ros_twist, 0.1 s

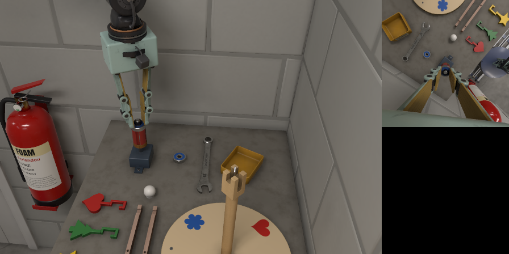R 691 399 166, 0 0 -100, -87 -49 0, 28. Base. Camera 924 -375 756, -9 78 -62, 99 11 0

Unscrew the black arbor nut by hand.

twist: {linear: {x: 0.000, y: 0.000, z: 0.000}, angular: {x: 0.00, y: 0.00, z: -1.58}}
gripper: {position: 0.028}
cmd_vel: {linear: {x: 0.000, y: 0.000}, angular: {z: 0.00}}
